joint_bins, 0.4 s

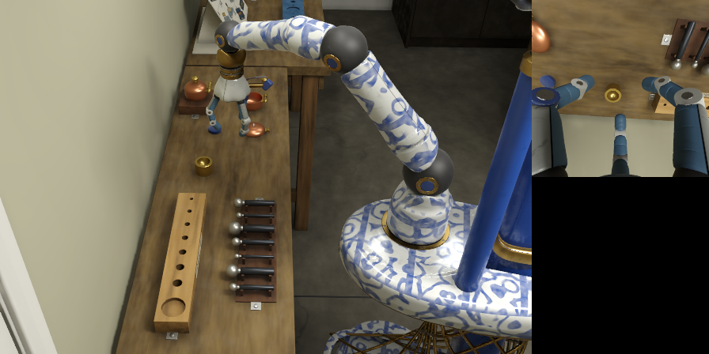R joints -1 34 -27 79 16 71 -107, 560 -147 173, -1 0 -100, 18 98 0, 69, tips 0 -46 147, 35 20 147, -35 20 147. Torso joints 534. Base. Camera 149 1090 1060, 19 -75 -63, -97 -26 1

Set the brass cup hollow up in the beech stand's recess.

131 166 129 87 140 134 143 98 128 132 127 121 124 126 134 124 126 129 128 128 128
